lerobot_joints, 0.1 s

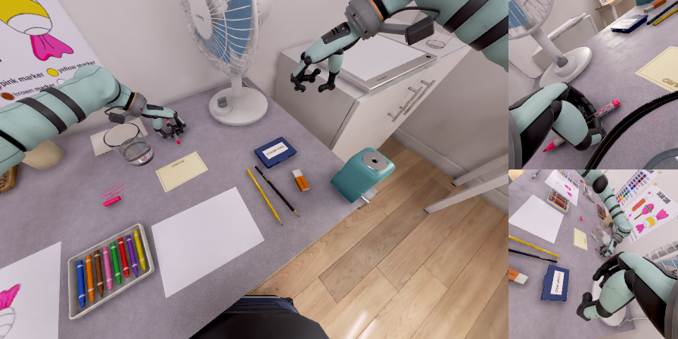R joints 113 61 -64 77 152 -95 -17, 621 -120 181, 0 0 -100, 0 100 0, 15, tips 14 20 91, 14 58 92, 6 37 62. L joints 91 64 -67 63 147 -77 -22, 675 248 -4, -21 -14 -97, -54 84 0, 1, tips 15 -28 89, 16 -46 90, 5 -36 61. Torso joints 66. Base. Head 0 33. Camera 287 0 390, 55 0 -83, 0 -100 0
{"right_j1.pos": 112.9, "right_j2.pos": 61.2, "right_j3.pos": -63.9, "right_j4.pos": 77.2, "right_j5.pos": 151.8, "right_j6.pos": -94.9, "right_j7.pos": -17.1, "right_grip.pos": 18, "right_thumb_x.pos": 14.0, "right_thumb_y.pos": 20.1, "right_thumb_z.pos": 91.0, "right_index_x.pos": 14.2, "right_index_y.pos": 57.9, "right_index_z.pos": 91.6, "right_middle_x.pos": 5.5, "right_middle_y.pos": 36.9, "right_middle_z.pos": 62.0, "left_j1.pos": 91.0, "left_j2.pos": 64.4, "left_j3.pos": -67.2, "left_j4.pos": 62.7, "left_j5.pos": 147.1, "left_j6.pos": -76.6, "left_j7.pos": -22.4, "left_grip.pos": 1, "left_thumb_x.pos": 15.1, "left_thumb_y.pos": -27.6, "left_thumb_z.pos": 89.0, "left_index_x.pos": 15.9, "left_index_y.pos": -46.5, "left_index_z.pos": 90.3, "left_middle_x.pos": 5.3, "left_middle_y.pos": -36.1, "left_middle_z.pos": 60.8, "t1.pos": 65.7, "forward.pos": 0.0, "left.pos": 0.0, "turn_left.pos": 0.0, "pan.pos": -0.1, "tilt.pos": 33.0}

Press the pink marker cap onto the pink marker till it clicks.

{"right_j1.pos": 113.0, "right_j2.pos": 61.2, "right_j3.pos": -63.9, "right_j4.pos": 77.2, "right_j5.pos": 151.8, "right_j6.pos": -95.0, "right_j7.pos": -17.1, "right_grip.pos": 23, "right_thumb_x.pos": 13.4, "right_thumb_y.pos": 16.6, "right_thumb_z.pos": 90.9, "right_index_x.pos": 14.2, "right_index_y.pos": 56.6, "right_index_z.pos": 91.5, "right_middle_x.pos": 5.5, "right_middle_y.pos": 36.9, "right_middle_z.pos": 62.1, "left_j1.pos": 90.9, "left_j2.pos": 64.4, "left_j3.pos": -67.2, "left_j4.pos": 62.7, "left_j5.pos": 147.1, "left_j6.pos": -76.6, "left_j7.pos": -22.5, "left_grip.pos": 0, "left_thumb_x.pos": 15.0, "left_thumb_y.pos": -31.3, "left_thumb_z.pos": 87.9, "left_index_x.pos": 15.9, "left_index_y.pos": -42.0, "left_index_z.pos": 89.4, "left_middle_x.pos": 5.6, "left_middle_y.pos": -36.1, "left_middle_z.pos": 58.0, "t1.pos": 65.5, "forward.pos": 0.0, "left.pos": 0.0, "turn_left.pos": 0.0, "pan.pos": 0.0, "tilt.pos": 33.0}
